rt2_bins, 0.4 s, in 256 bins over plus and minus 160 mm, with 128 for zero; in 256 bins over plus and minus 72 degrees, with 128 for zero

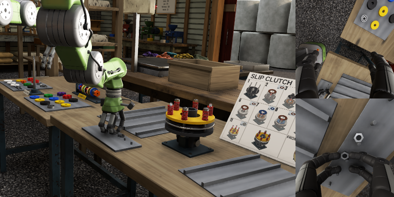R 492 -37 825, 0 -1 -100, -98 -18 0, 17, tips 18 -16 130, 18 17 130, -18 17 130, -18 -16 130. L 622 416 1036, 1 0 -100, 100 9 1, 126, tips 19 74 147, 18 -74 147, -18 -74 146, -18 74 147. Base. Camera -482 -799 1250, 83 52 -22, 54 -84 6

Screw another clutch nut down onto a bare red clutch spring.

0 127 128 128 128 128 128 255 128 138 122 128 113 118 128 113 118 128 143 118 128 128 128 128 128 128 0 128 128 128 128 128 128 128 128 128 128 128 128 128 128 128
